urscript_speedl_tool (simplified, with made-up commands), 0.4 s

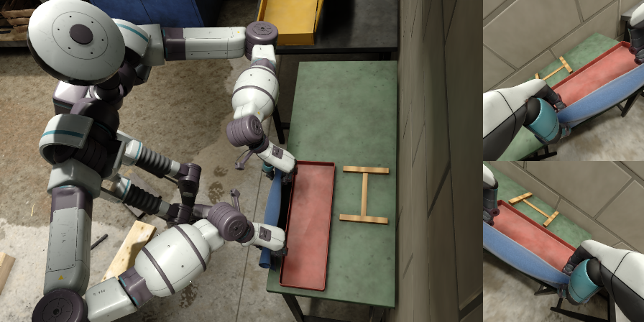R -188 1273 441, -21 98 4, 96 21 -18, 12, tips 19 42 153, 27 74 155, 6 74 154. L -147 1272 677, -20 98 3, -96 -21 17, 11, tips 22 -42 153, 33 -73 155, 6 -74 155. Base. Camera 2190, -18 85 50, 98 21 0

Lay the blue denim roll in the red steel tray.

right: speedl(in_tool([-0.001, 0.125, 0.035, -0.34, -0.01, 0.00]), a=5)
right: rq_move(254)
right: set_thumb([0.000, 0.000, 0.000])
right: set_index([0.000, 0.000, 0.000])
right: set_middle([0.000, 0.000, 0.000])
left: speedl(in_tool([-0.001, -0.125, 0.036, 0.34, 0.00, 0.01]), a=5)
left: rq_move(254)
left: set_thumb([0.000, 0.000, 0.000])
left: set_index([0.000, 0.000, 0.000])
left: set_middle([0.000, 0.000, 0.000])
set_base([0.000, 0.000, 0.000])
